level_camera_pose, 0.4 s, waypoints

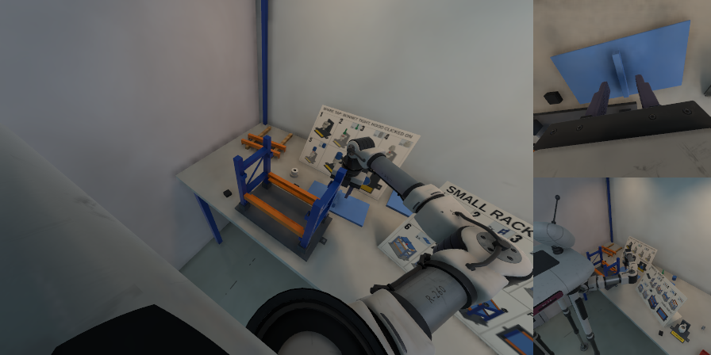R 305 571 470, 0 100 0, 83 0 -56, 45. Base. Head 32 46. Camera 642, 0 72 70, 100 0 0
R576643368500600500583500444045 B500500500 E500500

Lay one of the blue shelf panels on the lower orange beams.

R576652368499600500583500444045
